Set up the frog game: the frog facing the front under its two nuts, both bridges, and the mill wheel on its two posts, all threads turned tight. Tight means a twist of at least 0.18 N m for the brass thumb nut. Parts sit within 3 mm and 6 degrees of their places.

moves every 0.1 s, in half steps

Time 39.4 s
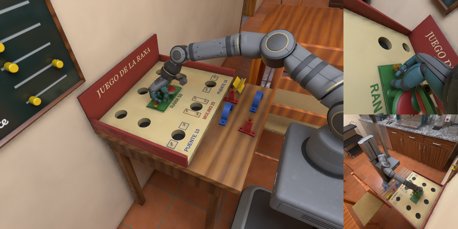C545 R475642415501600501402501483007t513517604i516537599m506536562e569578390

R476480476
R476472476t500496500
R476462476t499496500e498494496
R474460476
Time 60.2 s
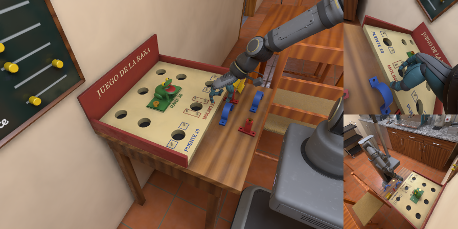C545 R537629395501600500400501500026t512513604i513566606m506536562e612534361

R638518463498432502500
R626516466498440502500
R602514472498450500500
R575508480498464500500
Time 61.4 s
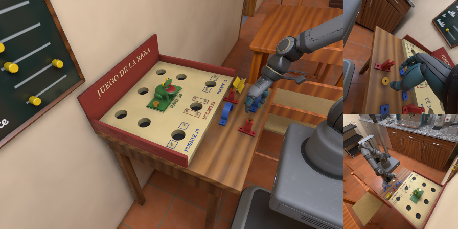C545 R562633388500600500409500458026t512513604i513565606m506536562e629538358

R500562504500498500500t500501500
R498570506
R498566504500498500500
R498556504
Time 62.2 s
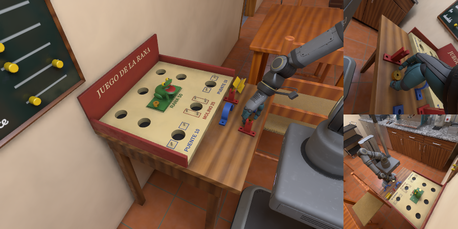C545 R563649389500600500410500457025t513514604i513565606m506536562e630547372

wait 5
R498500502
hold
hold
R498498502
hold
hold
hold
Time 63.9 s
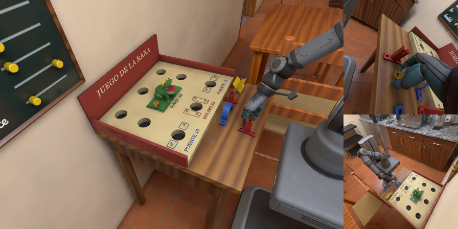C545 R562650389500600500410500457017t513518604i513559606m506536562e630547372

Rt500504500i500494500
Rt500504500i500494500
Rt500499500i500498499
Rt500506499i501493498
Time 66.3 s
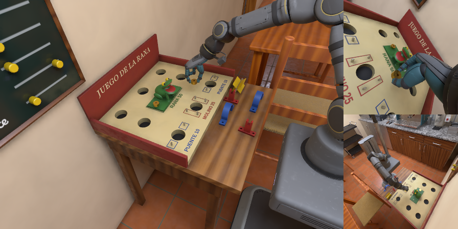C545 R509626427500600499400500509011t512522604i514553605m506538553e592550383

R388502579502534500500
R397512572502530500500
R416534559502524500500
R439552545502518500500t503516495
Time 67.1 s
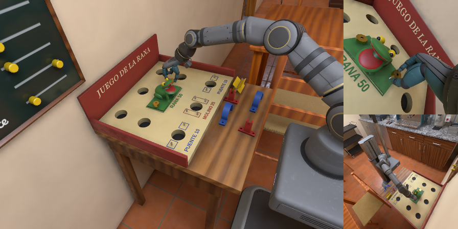C545 R488636442500600499405500530011t514522604i514553606m506538553e571569387

hold
hold
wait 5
R502498500
hold
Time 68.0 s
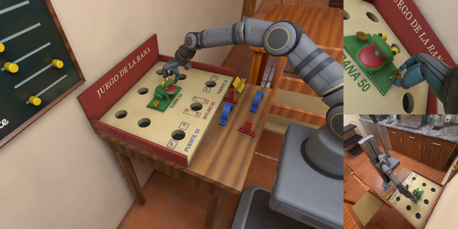C545 R488638442500600500405500530011t514522604i514553606m506538553e571569388

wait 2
R500500500500502500500
R498502502502508502500
R498504502502514504500
R498506502502514504500
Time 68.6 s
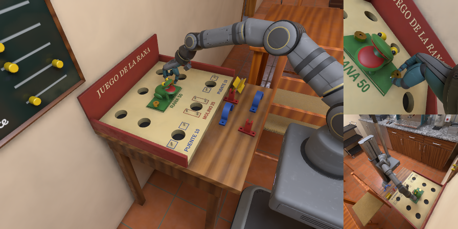C545 R488638443499600501406499533011t514522604i514553606m506538553e571568387

R500510502t500515496
R500512502
R500512502
R500512500
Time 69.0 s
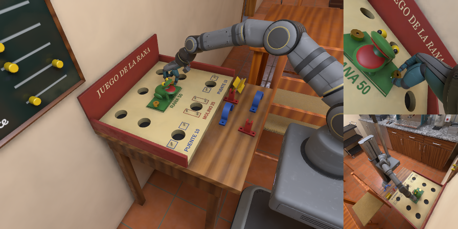C545 R488640443498600501407498537011t513522604i514553605m506538553e570568387

R500512500
hold
hold
hold
hold
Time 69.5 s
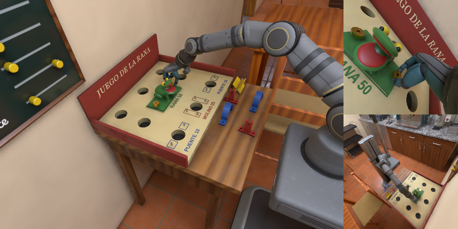C545 R488641443498600501407498537011t513522604i514553606m506538553e570569387

hold
R500502500500508500500t501508498i501492497
R502502500500510500500t500499500i500499500
R506502498500488498500i500501500
R512504499500462496500t500499500i500501500
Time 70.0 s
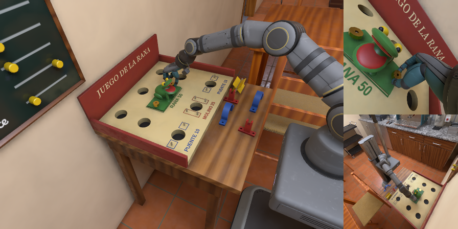C545 R488641443499600501408498539013t513520604i514555606m506538553e570568387

R527504512498460496500t500498500i500501500
R540502523498472498500t500497500i500501500
R553500516t500494500i500505499m500499503
R558500496t500497500m500499506
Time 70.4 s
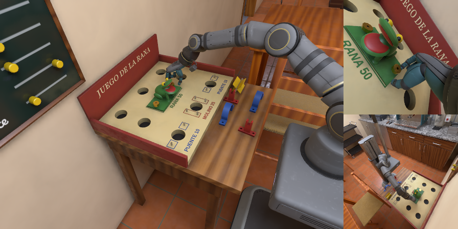C545 R493642445500600500403500522021t513518604i513564606m506537554e574572391

R542500467i500500498m500499506
R516500447i500496499m499500505
R480500447i501495499m499500504
R451500460i502497500
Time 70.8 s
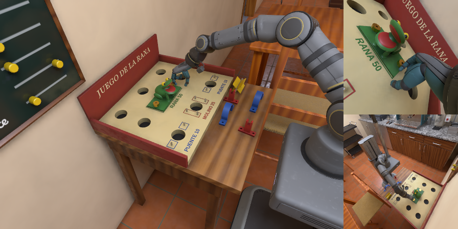C545 R498642440500600500403500523019t513516604i512559604m505536560e579565390

R444502496i501503501
R456502531i500508502
R488502551i499510502
R518500557i498510502
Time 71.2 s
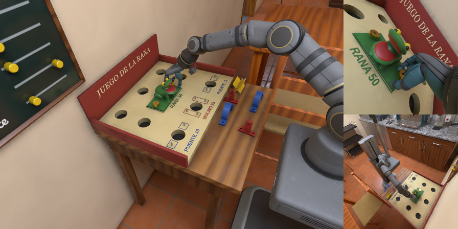C545 R490642441500600500402500521021t513516604i515563605m505536562e573571390

R545500533i498505500
R554500502i498499500
R540498467i499498500
R514498447i500495500
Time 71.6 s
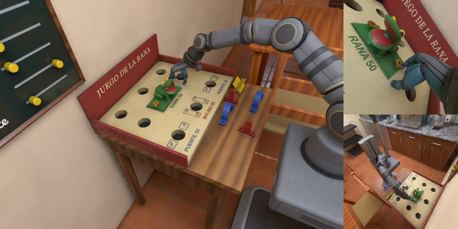C545 R497642444500600500402500522025t513516604i511570605m505536562e578568391

R480500447i502493500
R449502458i502494500
R442502496
R454504532i500507501
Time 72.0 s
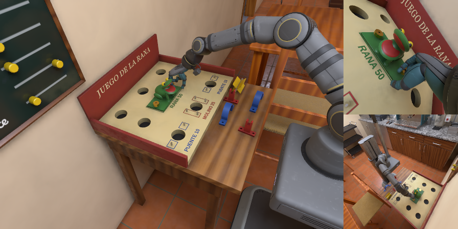C545 R493642437500600500402500522017t513516604i514555604m505536562e576566389

R486502551i499510501
R518500557i498511501
R547500535i498505500
R554500502
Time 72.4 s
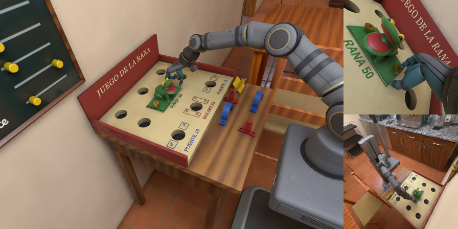C545 R493642445500600500402500521023t513516604i513568606m505536562e574572391

R538498467i499497500
R514500447i500494500
R480500447i502492500
R451500458i502494500
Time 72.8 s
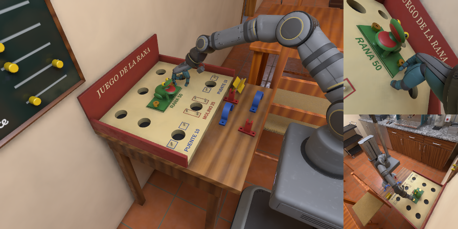C545 R498642440500600500403500523020t513516604i512560605m505536562e579565390

R442502496
R454502532i500506501
R486502551i499509501
R518500557i498510501
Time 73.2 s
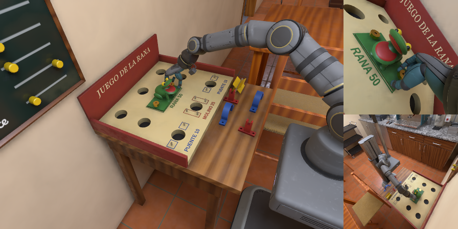C545 R490642440500600500402500521020t513516604i515561605m505536562e573571389

R545500537i498505500
R554500504i498499500
R540500469i499497500
R514500447i500495500
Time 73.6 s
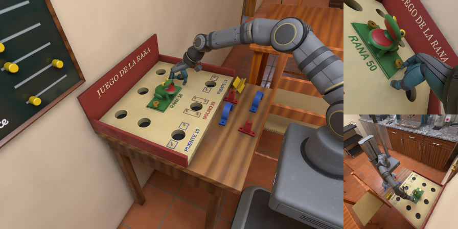C545 R497642444500600500402500522024t513516604i511570605m505536562e578568391

R480500447i502493500
R449500460i502495500
R442502498
R450502530i500506501
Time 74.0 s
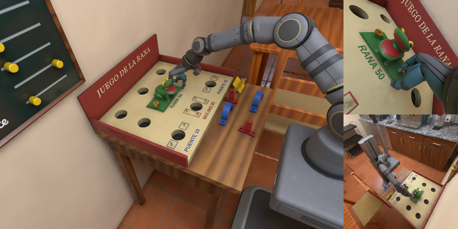C545 R493642438500600500402500522017t513516604i514555604m505536562e576566389

R467502539i499509501
R478500534i498510501
Ri498506500
Ri499502500
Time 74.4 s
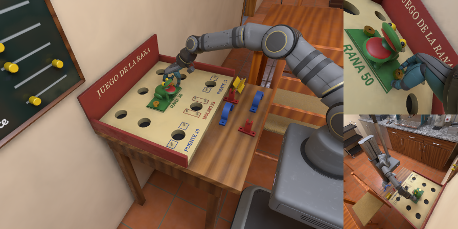C545 R489642443500600500402500522022t513516604i513565605m505536562e571573390

Ri500499500
Ri500497500
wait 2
R515500511
R532500522500502500500
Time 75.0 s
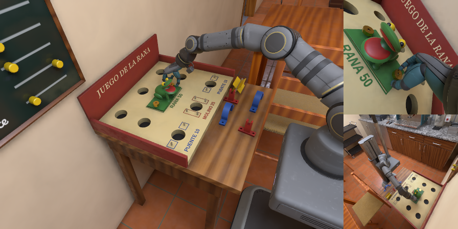C545 R489642443500600500402500522021t513516604i513563606m505536562e571574390

R548500520
R553498506
R549498482
R535500461
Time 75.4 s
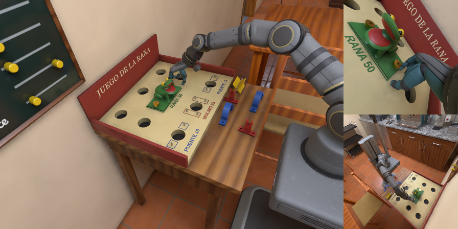C545 R496642445500600500403500523022t513516604i512564606m505536562e576570391

R508500449
R482500447i501497500
R457502465
R447502490i501503500
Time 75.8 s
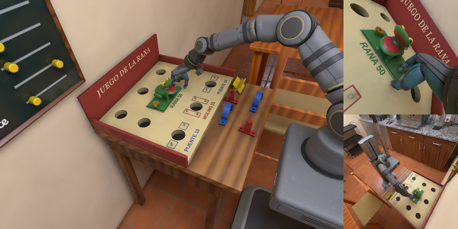C545 R496642438500600500403500523019t513516604i513558605m505536562e578564389

R453502518
R467502539i500507500
R492500547i499507501
R516500549i498507501
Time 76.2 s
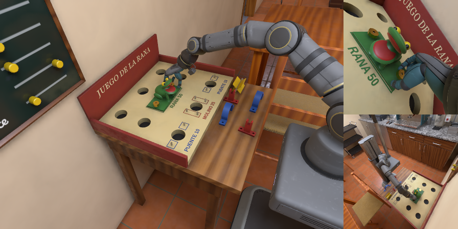C545 R490642441500600500402500522021t513516604i514564605m505536562e572571389

R537500533
R547500512i499499500
R545498485
R533498463i500496499
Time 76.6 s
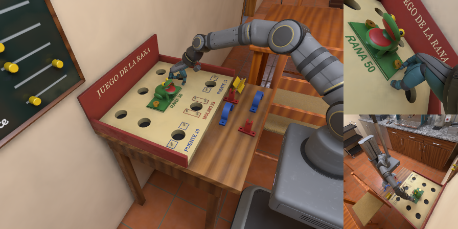C545 R496642445500600500403500523024t513516604i512568606m505536562e576569391

R508500449i501494499
R482500447
R457500461i501497500
R445502486i501502501
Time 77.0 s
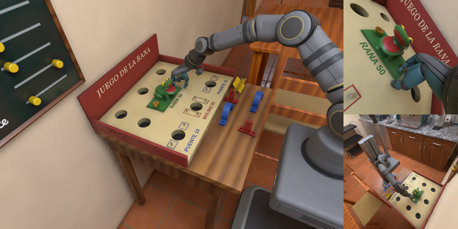C545 R496642438500600500403500523018t513516604i513557604m505536562e578564389

R451502518i500505501
R465500537500498500500i500506501
R475500536500486500500i499507501
R482500525502476500500i498506501
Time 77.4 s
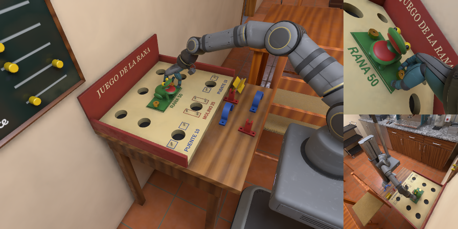C545 R489642441500600500402500521021t513516604i514563605m505536562e572571389

R489500511500476500500
R492500503i500499500
hold
hold
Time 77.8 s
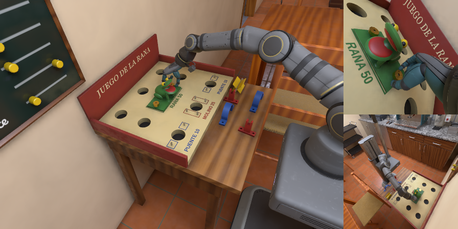C545 R488642442500600500401500511021t513516604i513564606m505536562e570577390

hold
hold
R500498500500528500500t500504501i500494500
R500500500500552500500
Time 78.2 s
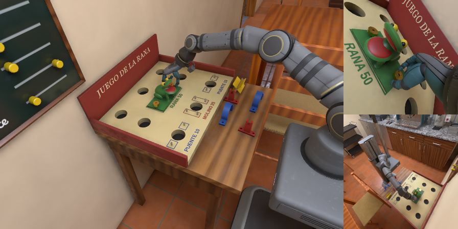C545 R488642442500600500401500516018t513518605i513561606m505536562e570577390

R502498500500552500500t500504500i500494500
Rt500506500i500494500
Ri500494500
R500500500502508500500t500505500i500499500
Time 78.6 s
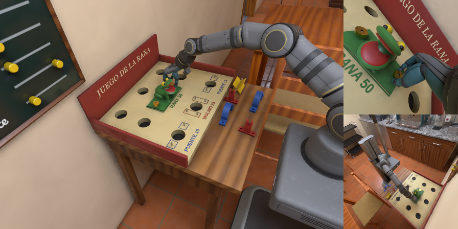C545 R488642442500600500406500535012t513522605i513556606m505536562e569570387

R500500500502518500500t500506498i500492497
R500500500500532500500t502517494i503480493m500500498
R500500500500542500500t503527488i505471487m501500497
R500498500500548500500t503529488i505470486
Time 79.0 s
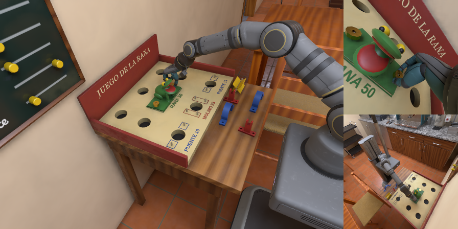C545 R488643442500600500413500550009t512524604i513554605m505536560e567567384

R500498500500550500500t504529488m500500497
R502498500500550500500
R502498502500550500500t507529487m500500497
R502498502502550500500t509529487
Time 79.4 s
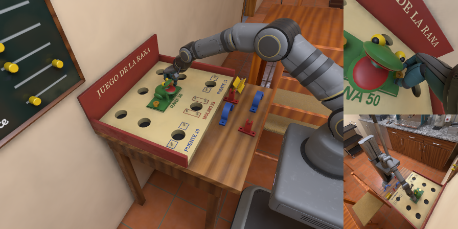C545 R488643442500600500429500571008t508525604i514554605m505536557e561564377

R502498502502552500500
R502498502502552500500t511528488m500500498
R502498502500552500500
R502496502500550500500
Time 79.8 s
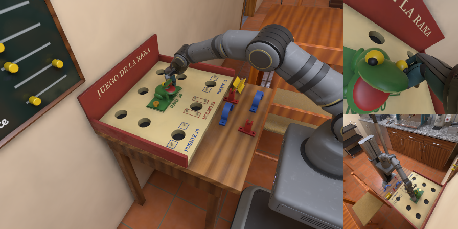C545 R488643442500600500451500587008t508525604i515554605m505537554e554565369

R502496502500542500500t512529487m500501498
R502498500500532500500
R502498500500524500500
R502498500500520500500
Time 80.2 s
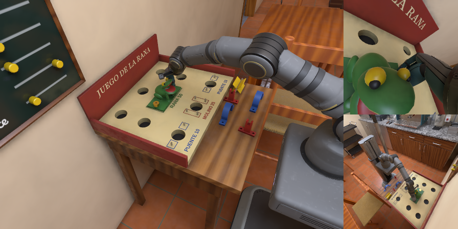C545 R488643442500600500467500594008t507525604i515553605m505537553e550568365

R504498500500518500500t514529487
R504498500500518498500
R504498500500518498500
R504498500500518498500t516529487
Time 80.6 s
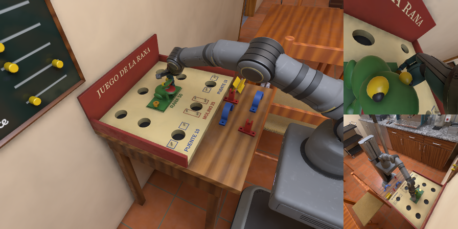C545 R488643442500600500476500597008t507525604i515553605m505537553e548570364

R502498500500500500500
hold
Rt516530486i503472486
hold
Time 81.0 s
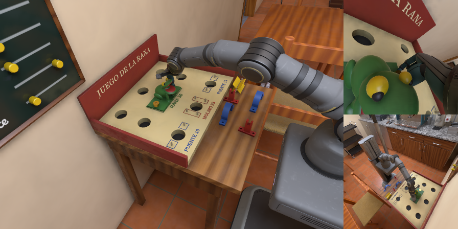C545 R488643442500600500474500597009t508524604i515553605m505537553e548570364

Rt517530486
hold
R500498500500508500500
R500498500500518500500
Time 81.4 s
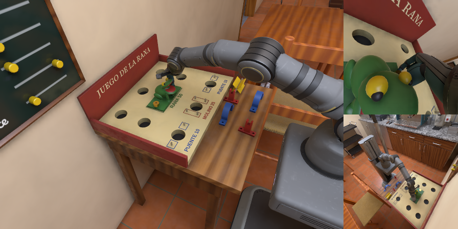C545 R488643442500600500475500597009t509524604i515553605m505537553e548570364

R500498498500520500500
hold
Rt517531485i504472487
R500498500500500500500
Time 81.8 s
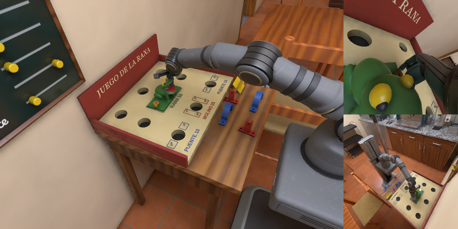C545 R488643442500600500482500598009t510524604i514554605m505537553e547571363

hold
hold
Rt516531485i505473487
hold
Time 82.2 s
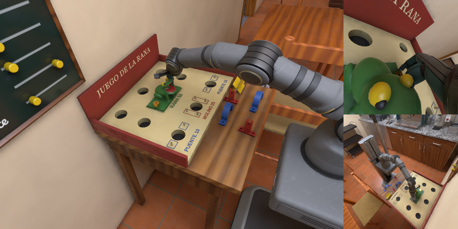C545 R488643442500600500480500598010t512524604i513554605m505537553e547571363

Rt514530486i505473488
Rt503513496i502487496
R508496495500498500500t487482507i500503501
R505496492500494500500t487476509i500506501
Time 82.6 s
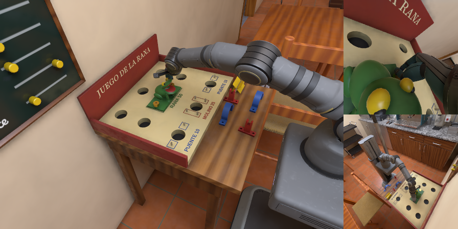C545 R487642443499600501480499598000t523545597i513552605m506537553e547571363

R508496493500488498500t492476508
R510498495498474498500t491475507i500504500
R514502495498452498500t491473507i500504500
R514504495498434498500t489465507i500507500m500499504
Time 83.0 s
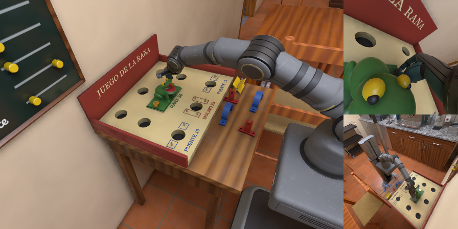C545 R486642443499600500465500594000t523543597i513558605m505537553e549569365

R514504493498424498500t487460507m500500505
R514502493500436498500t485455507m500500505
R514500493500458498500t483450506m500500505
R515502491500478498500t480445504m500500504
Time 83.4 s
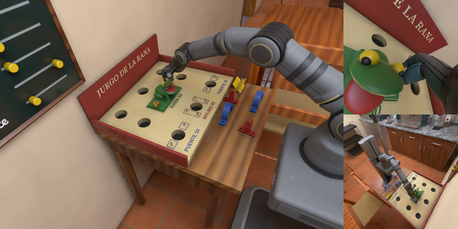C545 R485642444499600501438499579000t521541597i513562605m505537560e556565372

R519502491t480445503m500500503
Rt479445501i499500500m500500502
Rt478446500
Rt480450501
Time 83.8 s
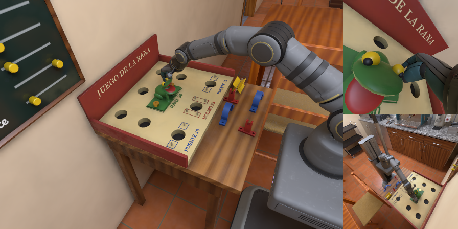C545 R485641443498600501436498577000t518540600i512563605m505537562e557564373

R527508492498502496500t490476506i500495500
R528506494498506496500t493484505
R524506494498508496500t493484505i500494500
Rt492484507i500495500
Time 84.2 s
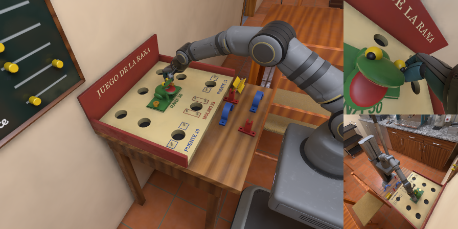C545 R486642442499600500438499579000t522547597i513557605m506537562e557564373

Rt491485508i500494500
R514500499500502498500t491485508i501494500
Rt491487507i501494500
Rt491488507i500499500
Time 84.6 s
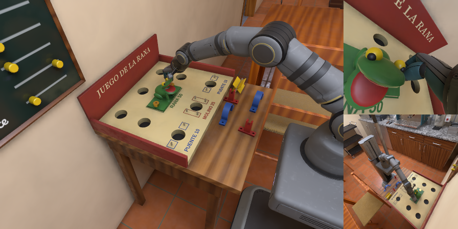C545 R487642442499600500439499579000t522549598i513553606m506537562e557564372

R514504501500510498500t491489505i501492498
R514504501500524498500t493499500i503481493m500500498
R512504501500538498500t494508494i505472486m500500497
R512504501500546498500t495510493i506470484
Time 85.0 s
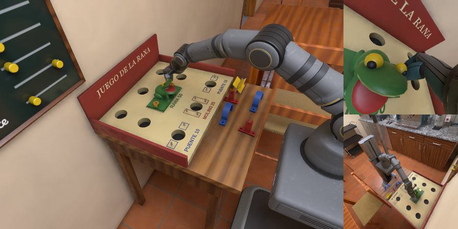C545 R487642442499600500449499586000t521550598i514550605m506537560e554565370

R512502499498550498500t496511493i506470484m500500497
R514502499500552498500t495510494
R516500499500548498500m500500497
R516500499500534498500
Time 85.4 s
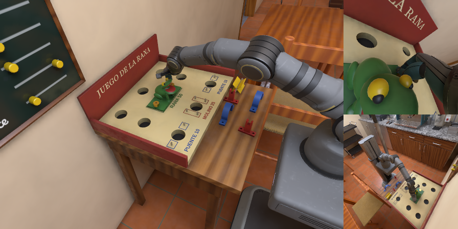C545 R486642442499600500472499596000t521551597i513549605m506537557e549569364

Rm500500497
hold
Rm500500498
R516502497t495505497i505476489m500500498
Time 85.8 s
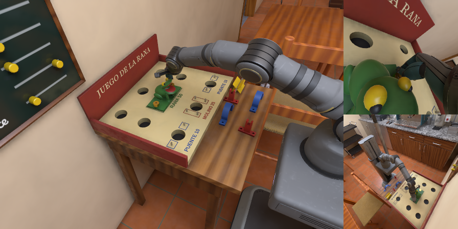C545 R487642443499600500477499597000t521551597i513549605m506537554e548570364

Rt493498501i503483493m500500498
R502496498500500500500t493490504i501491498m500500498
Rt493486505i500496500m500501498
Rm500501501
Ri500496499m500500503
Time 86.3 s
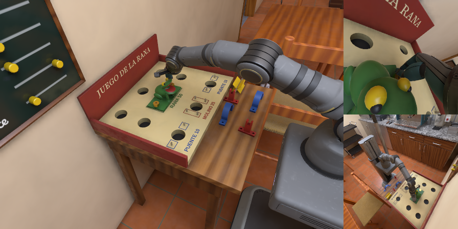C545 R486641443498600501477499597000t520546599i513551606m506538552e548571364

Rm500499504
Rt493489504i500497499
R506498498t493482505i500503499m500499503
R506492498t493473506i499511500m500498504
